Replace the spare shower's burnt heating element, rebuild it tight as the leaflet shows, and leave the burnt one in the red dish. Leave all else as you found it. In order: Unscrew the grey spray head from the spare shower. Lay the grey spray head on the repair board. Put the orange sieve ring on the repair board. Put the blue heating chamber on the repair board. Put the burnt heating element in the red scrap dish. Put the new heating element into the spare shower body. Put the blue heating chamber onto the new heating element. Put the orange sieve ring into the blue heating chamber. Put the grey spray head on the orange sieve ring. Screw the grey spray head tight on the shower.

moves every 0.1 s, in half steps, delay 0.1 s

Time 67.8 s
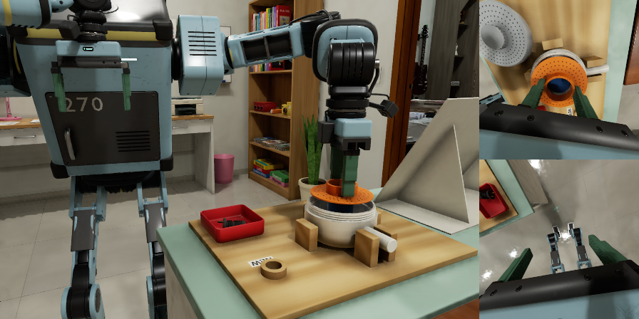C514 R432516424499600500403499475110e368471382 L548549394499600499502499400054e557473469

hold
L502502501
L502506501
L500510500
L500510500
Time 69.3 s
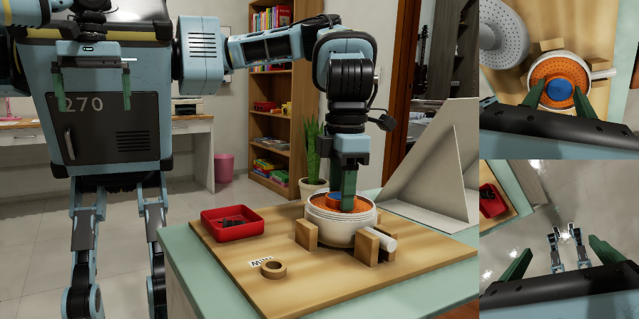C514 R432516424499600500403499475110e368471382 L548555394499600499503499400054e557475468

L500500500
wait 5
L500500500500500500516
hold
hold
hold
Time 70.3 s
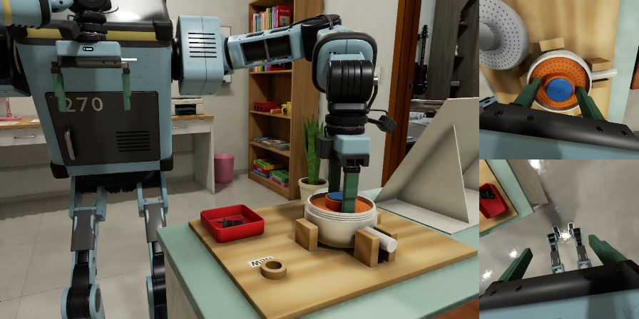C514 R432516424499600500403499475110e368471382 L548556394499600499503499400070e557475468

hold
L500488500
L500472500
L502468507
L507476519500500500492
L514486542
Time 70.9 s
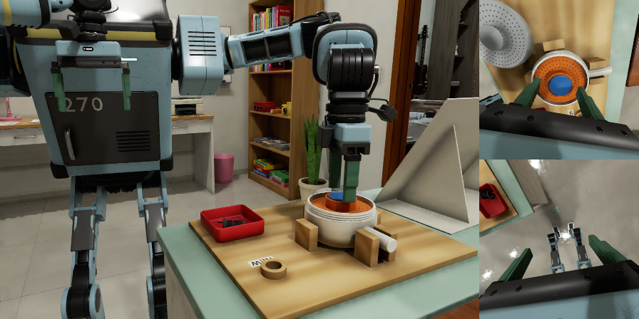C514 R432516424499600500403499475110e368471382 L548551395499600499503499400070e557473469

L524496571
L529504591
L531508598
L532516596502500501500
L529530591
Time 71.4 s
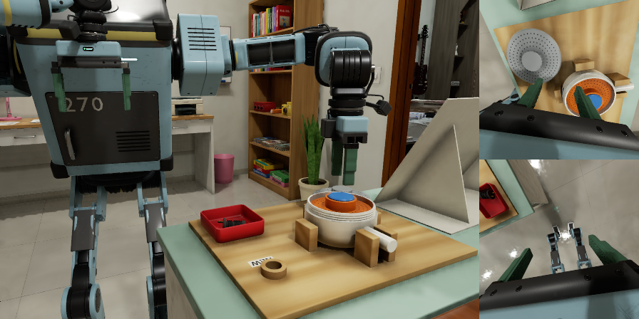C514 R432516424499600500403499475110e368471382 L556550417499600499503499400062e561477491

L524534575
L517524552
L508512528
hold
L500502500
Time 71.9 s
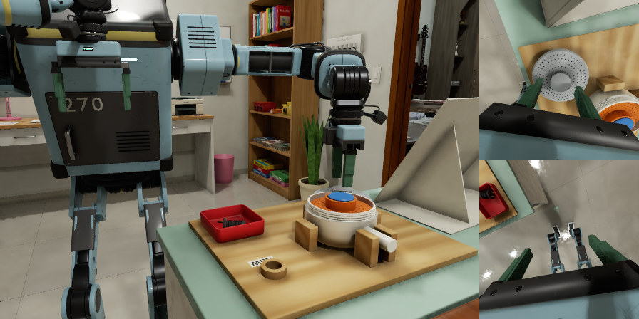C514 R432516424499600500403499475110e368471382 L561556432499600499503499400062e561486509

hold
hold
L500510500
L501526498
L501532496
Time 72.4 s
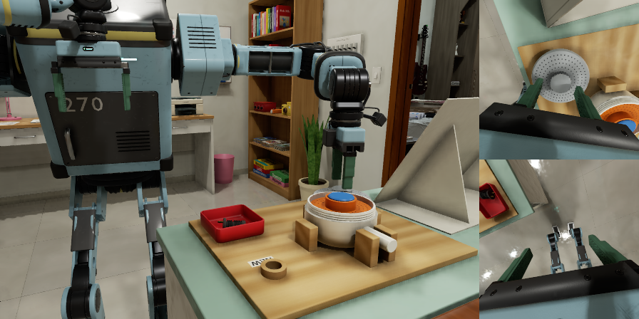C514 R432516424499600500403499475110e368471382 L561557432499600499503499400062e561486508

L502528494
L501518498
hold
hold
L501500498500500500460
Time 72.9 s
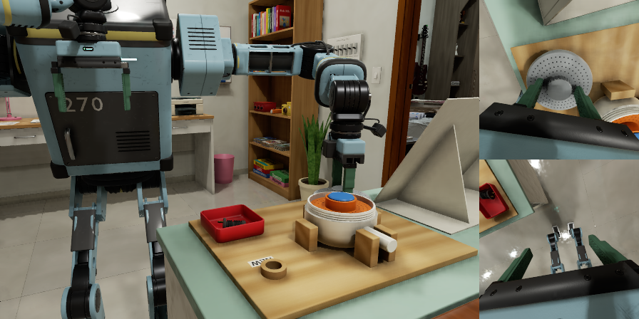C514 R432516424499600500403499475110e368471382 L562563431499600500503500400062e561486506

L501500498500500500460
L500500500500500500460
L500500500500500500460
L500500500500500500490
L500500500500500500490
L500500500500500500490
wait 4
L500476500500486500500
L500450500500470500500
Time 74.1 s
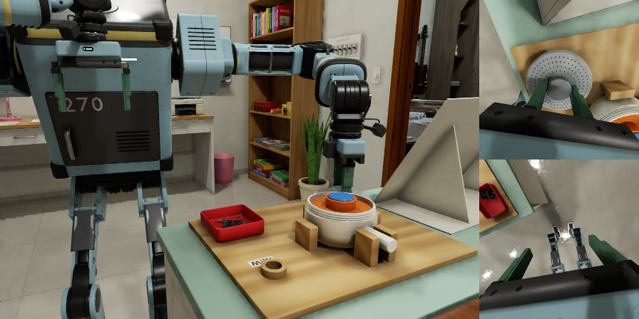C514 R432516424499600500403499475110e368471382 L562563431499600500503500400043e561486506

L498424499499466502500
L497410495500466500500
L493420477502466501500
L485440455502466501500
L480468437501466498500e505460439
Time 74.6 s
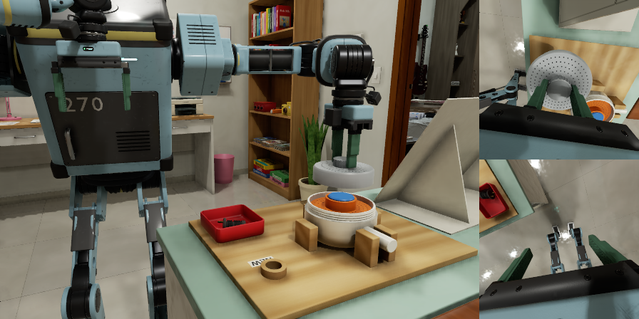C514 R432515424499600500403499475110e368471382 L561543429499600499533500406043e561484507

L475488429498466499500e502466429
L473500426500466500500
L476498425500466500500
L476500425498466499500
L475500427498466499500
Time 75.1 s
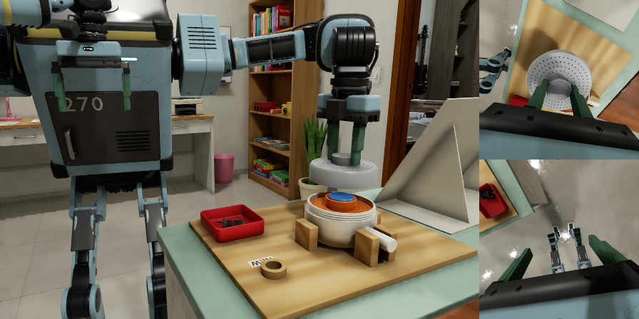C514 R432516424499600500403499475110e368471382 L554540410499600500562501422043e561474487

L478510438499466497500
L482520450499466497500
L489522469500466500500
L496516486500468500500
L499508496498482499500
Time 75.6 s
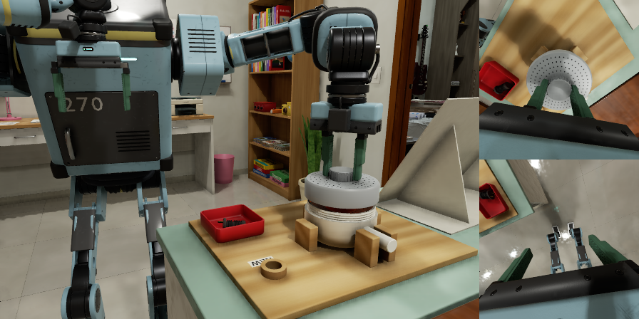C514 R432516424499600500403499475110e368471382 L548543395499600500584501446043e556470470

hold
L501500503500500500500
hold
L500500500
hold
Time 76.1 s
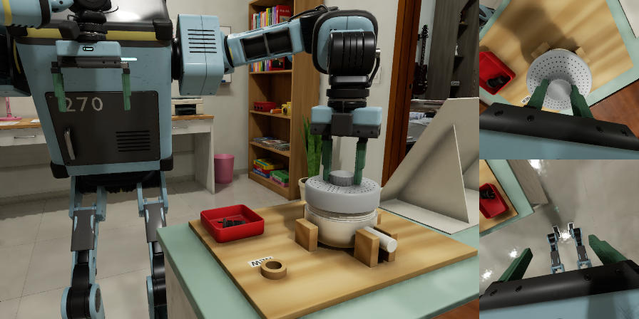C514 R432516424499600500403499475110e368471382 L548545394499600500589501454043e556470469

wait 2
L500504500
L500508500
L500510500
L500510500
L500508500
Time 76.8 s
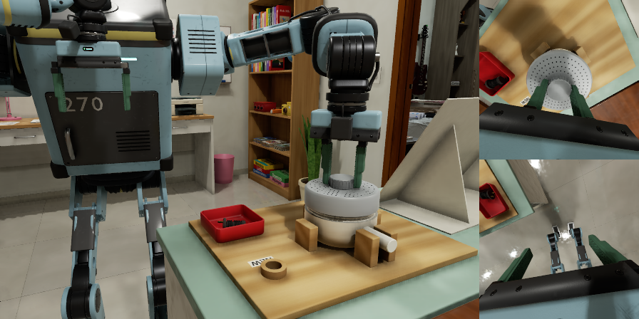C514 R432516424499600500403499475110e368471382 L548546394499600500589501453043e556470469

hold
L500500500
hold
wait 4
L500500500500544500500
L500500500500590500500
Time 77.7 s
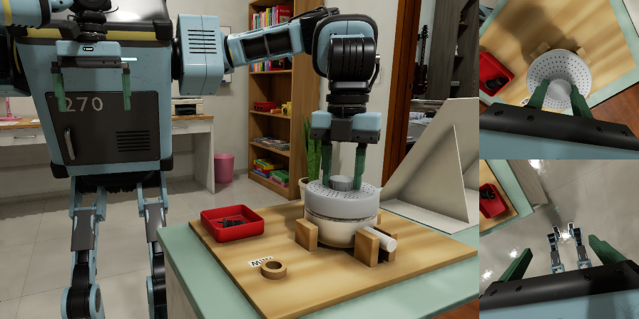C514 R432516424499600500403499475110e368471382 L548547394499600500586501449043e556471469

L500500500500606500500
L500500500500606500500
L500500500500606500500e503512503
L500500500500606500500
L500500500500606500500
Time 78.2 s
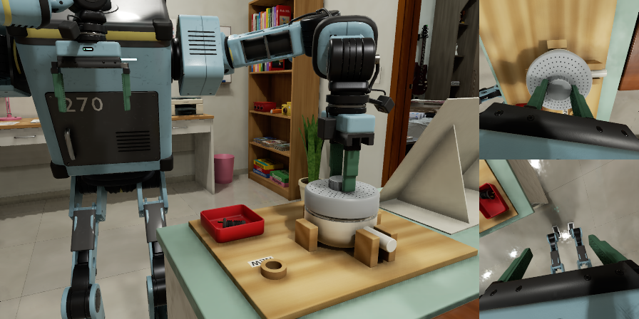C514 R432516424499600500403499475110e368471382 L548547394499600500503500400043e557472469

L500500500500608500500
L498500499500608500500
L498500499500606500500e502508501
L500500500502606501500
L499500502501606503500
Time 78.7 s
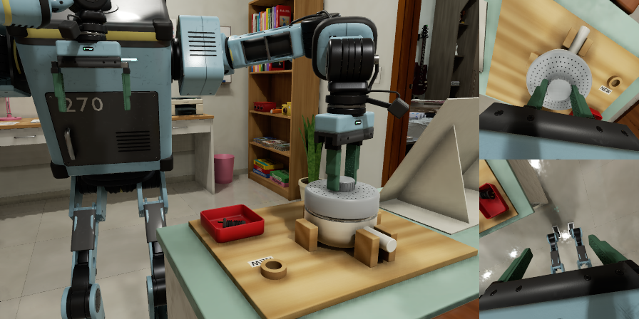C514 R432515424499600500403499475110e368471382 L548547394499600499416499445043e557473470

L499500502500606500500
L499500502502608501500e502508501
L499500502502608501500
L500500500502606501500
L500500500502606501500
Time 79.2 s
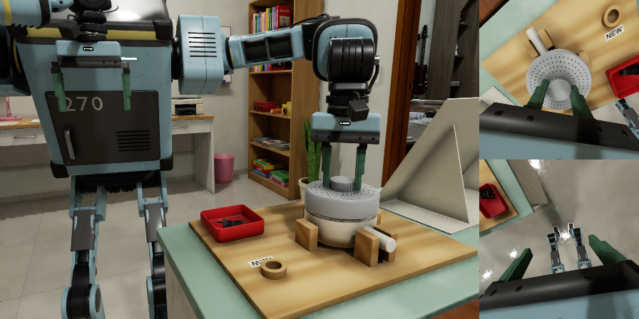C514 R432516424499600500403499475110e368470382 L548547394499600499410500544043e557474470

L500500500502606501500
L499500502502606501500e502508501
L499500502502608501500
L500500500502608501500
L500500500503606499500
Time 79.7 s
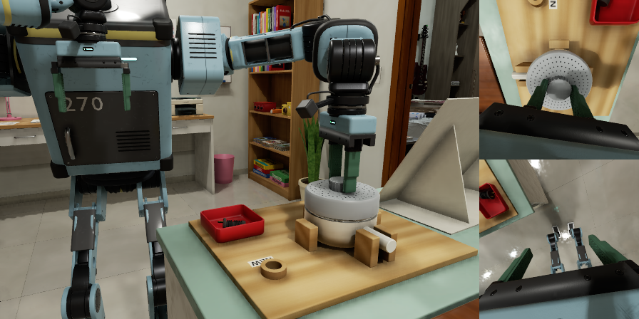C514 R432516424499600500403499475110e368471382 L548547394498600499491501600043e558475470

L500502500503606499500
L502502501502606501500e503508503
L502502501500606500500
L502502501500606500500
L500502500501608498500
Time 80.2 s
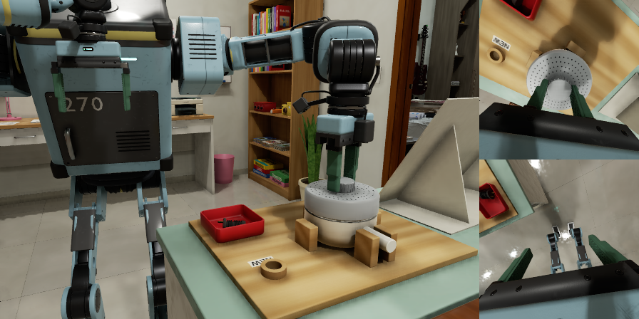C514 R432516424499600500403499475110e368471382 L548548394498600499580502560043e558476470

L500502500501602498510
L500502500500562500500
L501500498500520500500
Le504506501
L500500500501492498500
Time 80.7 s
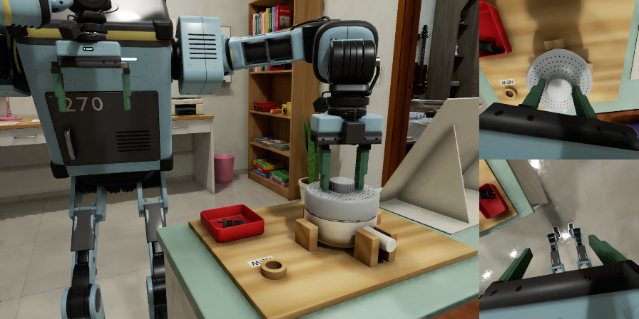C514 R432516424499600500403499475110e368471382 L548548394499600500600501505053e558476470

L499502502500454500500
L500498500498414499500
L500500500500394500500
L500500500500392500500e501500498
L500500500501392498500
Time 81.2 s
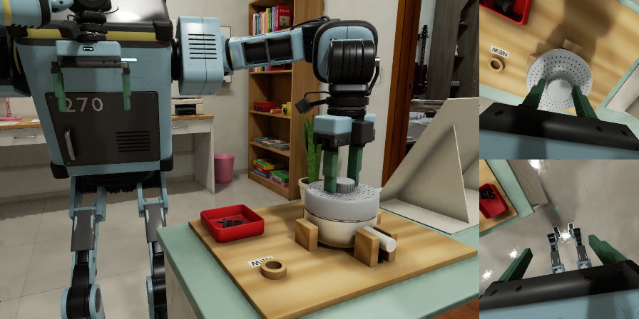C514 R432515424499600500403499475110e368471382 L548548394499600499576501565053e558476470

L500500500500392500500
L499500497498392499500
L500500500501392498500e501502498
L500500500500392500500
L502500501500392500500
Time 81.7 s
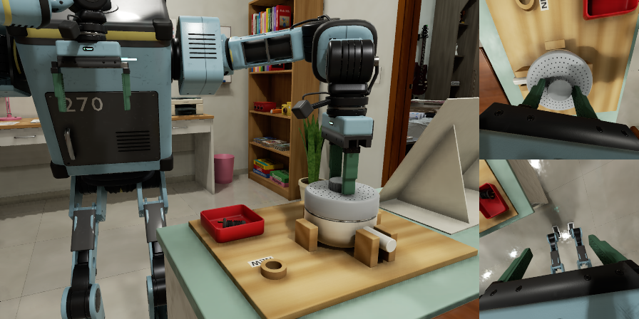C514 R432515424499600500403499475110e368471382 L548548394499600500483500599053e557476470

L500500500500392500500
L500500500500392500500
L500500500498392499500e501500503
L500500500500392500500
L499500502500392500500
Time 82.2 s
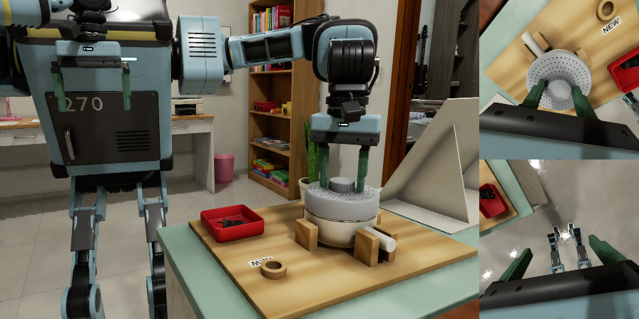C514 R432515424499600500403499475110e368471382 L548548394499600499406499535053e557475470

L500498500500392500500
L500500500500392500500e500500500
L500500500500400500500
L500500500500438500500
L500500500500478500500
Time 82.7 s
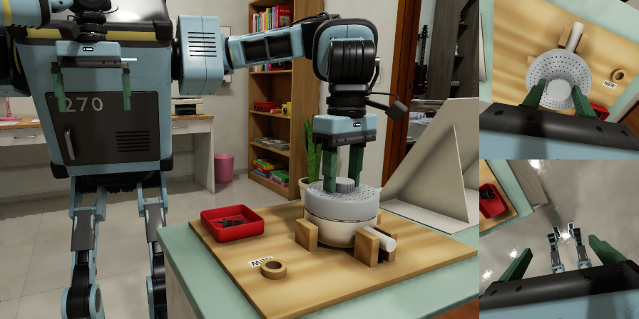C514 R432516424499600500403499475110e368471382 L548548394499600499418499443053e557474470

hold
hold
L500500500500502500460
L500500500500500500460
L500500500500500500460
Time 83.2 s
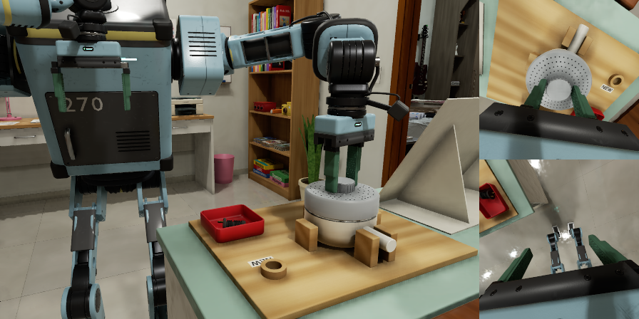C514 R432516424499600500403499475110e368471382 L548548394499600500420499440043e557473469

L500500500500500500490
L500500500500508500490
L500500500500546500490
L500500500500588500500
L500500500500604500500
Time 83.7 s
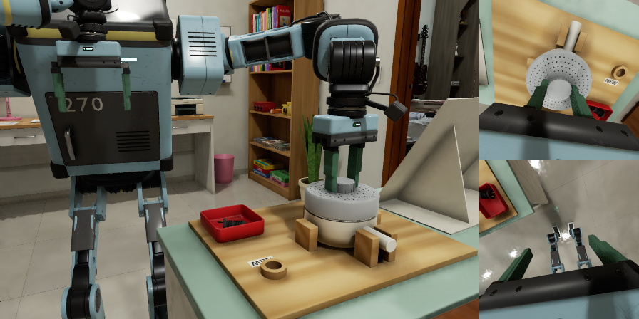C514 R432516424499600500403499475110e368471382 L548548394499600499408498461043e557474470

L500500500500606500500e502508501
L500500500500608500500
L500500500500608500500
L500500500500608500500
L500500500500608500500e502508501
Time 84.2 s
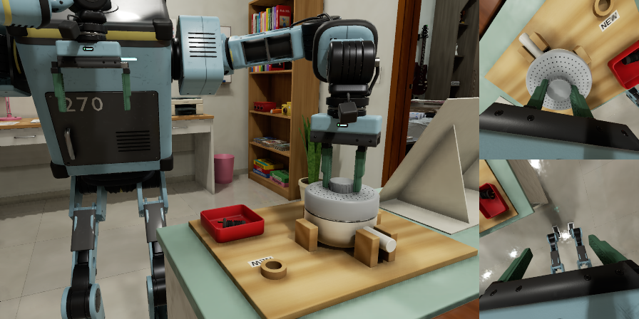C514 R432516424499600500403499475110e368471382 L548548394499600499419499559043e557474470

L500500500500608500500
L500500500500608500500
L500500500500608500500
L500500500502608501500e501506496
L500500500502608501500
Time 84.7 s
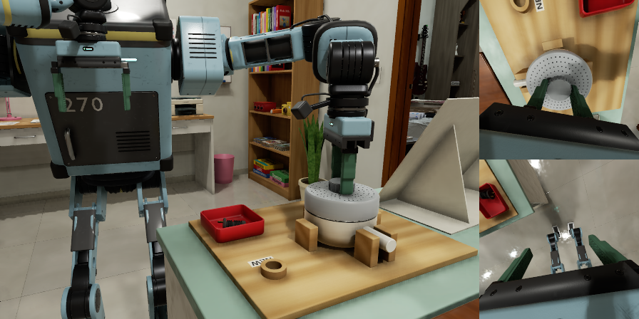C514 R432516424499600500403499475110e368471382 L548548394499600499499501600043e557475470

L500502500500608500500
L500502500500608500500
L500502500500608500500e502504501
L500502500502608501500
L500502500502600501510
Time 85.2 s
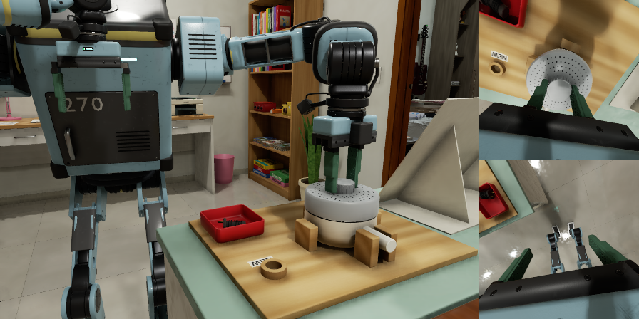C514 R432516424499600500403499475110e368471382 L548548394499600499591502542043e558476470

L500500500500562500500
hold
L500500500
L500500500500492500500
L500500500501458498500e502504501
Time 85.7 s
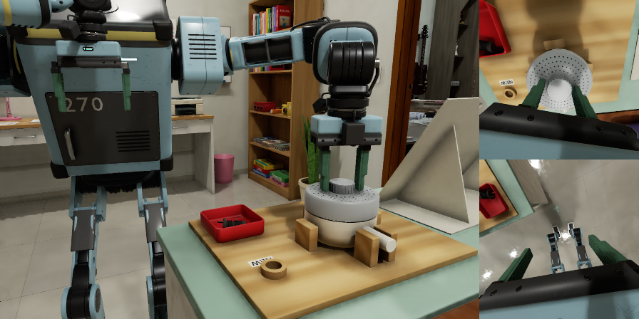C514 R432516424499600500403499475110e368471382 L548548394499600499600501506053e558476470

L500500500501422498500
L500502500500404500500
L501500498500402500500
L500500500500402500500e502500501
L500500500498402499500
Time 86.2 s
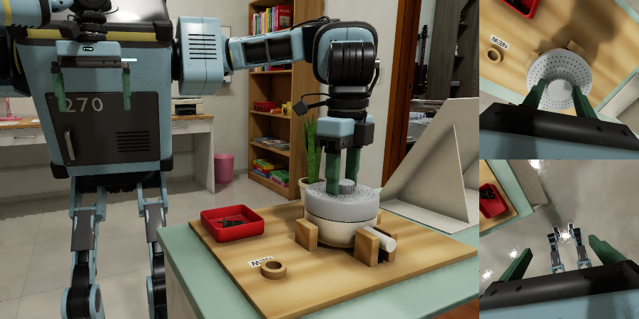C514 R432515424499600500403499475110e368471382 L548548394499600500567501574053e557476470

L500500500500402500500
L498500499500402500500
L500500500500402500500e500498500
L500500500500402500500
L500500500500402500500
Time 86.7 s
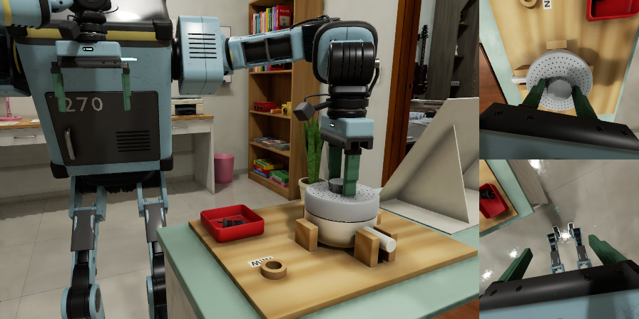C514 R432516424499600500403499475110e368471382 L548549394499600500479500598053e557475470

L500500500501402498500e500500500
L500500500501402498500
L500500500498400499500
L500498500498402499500
L499500502500402500500
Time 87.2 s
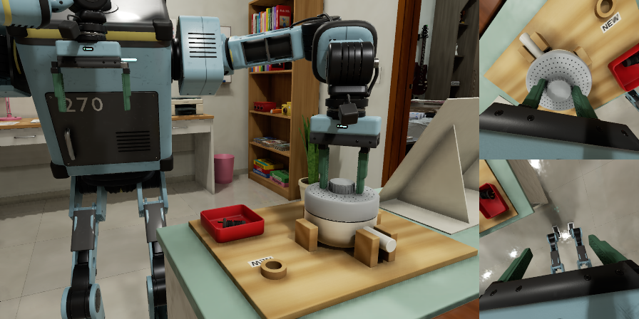C514 R432516424499600500403499475110e368471382 L548548394499600499408500540053e557475470

L500500500500402500500e501504498
L500500500500402500500
L502502501500402500500
L500500500498408499500
L500500500500442500500
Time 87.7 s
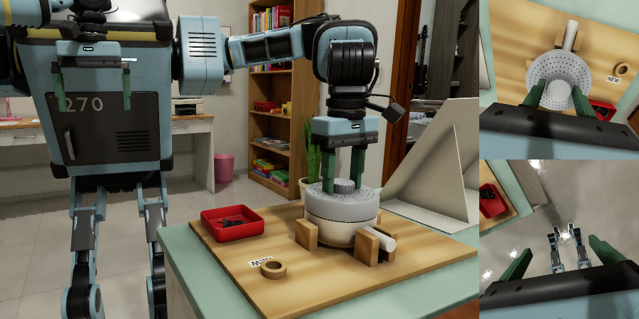C514 R432516424499600500403499475110e368471382 L548549394499600500413499450053e557474469

hold
hold
hold
L500500500500500500460
L500500500500500500460
L500500500500500500460
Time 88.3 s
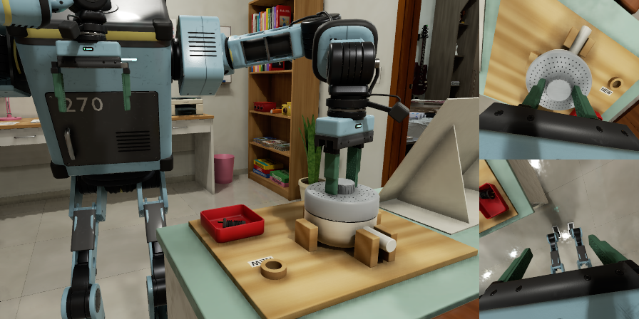C514 R432516424499600500403499475110e368471382 L548549394499600500423499436052e557473469

L500500500500500500490
L498500499500524500490
L498500499500568500490
L500500500500598500500
L500500500500606500500e503510503
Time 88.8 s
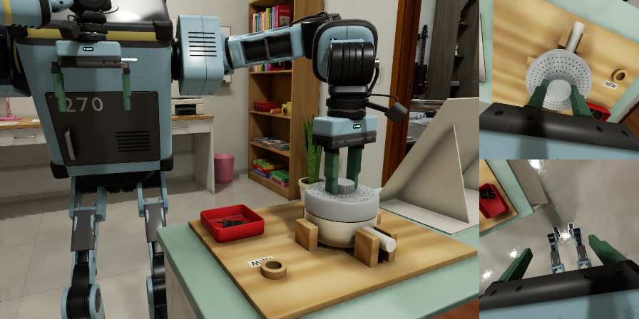C514 R432516424499600500403499475110e368471382 L548549394499600500410499457042e557473469

L500500500500606500500
L500500500500606500500
L500500500502608501500
L500500500502608501500
L500500500500606500500e502508501
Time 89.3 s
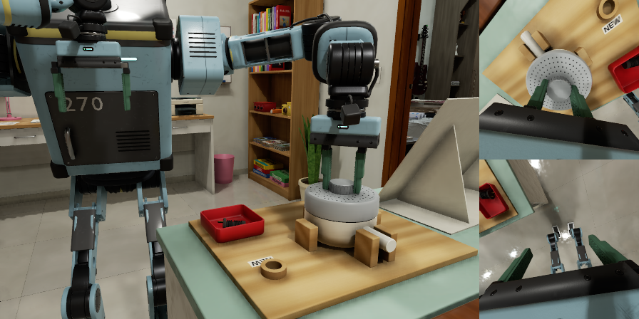C514 R432516424499600500403499475110e368471382 L548549394499600499416499554042e557475470

L500500500500606500500
L500500500500606500500
L500500500502606501500
L500500500502608501500e503506499
L500502500500608500500
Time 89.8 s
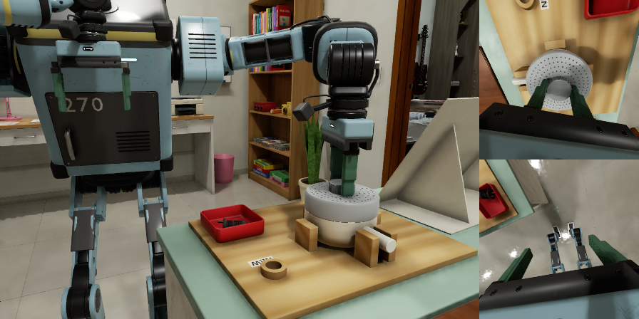C514 R432515424499600500403499475110e368471382 L548549394499600499492501600042e557476470

L500502500500590500500
L500500500501560498500
L500500500501542498500
L500500500500536500500
L500500500500536500500
